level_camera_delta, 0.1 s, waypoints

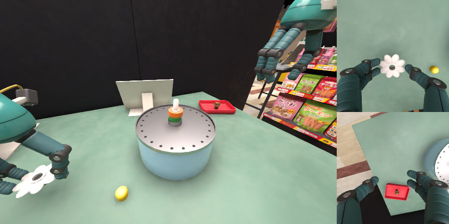R 268 56 276, 0 100 0, -98 0 -19, 62, tips 0 -40 146, 12 39 147, -12 39 147. L -225 191 112, 0 100 1, 98 -1 18, 52, tips 0 35 145, 12 -34 146, -12 -34 146. Base. Head -11 30. Camera 251, 0 50 87, 100 0 0

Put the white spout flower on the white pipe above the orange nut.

R500500500500499501501t500500500i500500500m500501500 L551457524500500500486t500494499i500505499m500504499 B500500500 E501500
